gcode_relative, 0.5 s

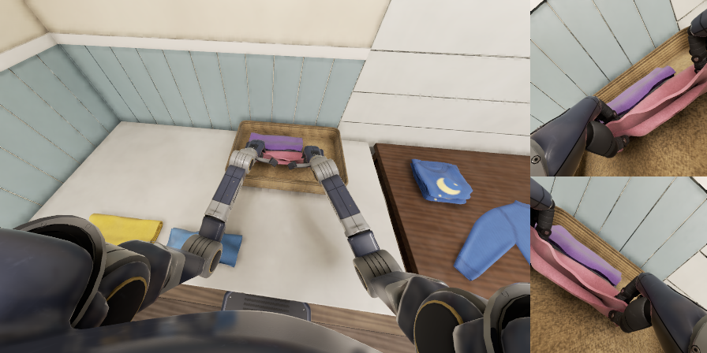R 640 -96 47, 32 8 -94, 94 7 32, 3, tips 17 34 124, 22 52 126, 4 53 125, -12 47 121, -27 49 109. L 641 101 48, 32 -9 -94, -95 5 -32, 5, tips 17 -32 125, 23 -51 126, 4 -52 125, -12 -48 121, -28 -49 109. Base. Head 8 55. Camera 105 10 663, 57 8 -82, 14 -99 0

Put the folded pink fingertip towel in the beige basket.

T1 G91 G1 X-12.4 Y-0.5 Z-6.7 A-0.4 B3.4 C-0.1 S0.0
T2 G91 G1 X-11.3 Y-0.2 Z-7.1 A0.3 B3.4 C0.1 S0.5
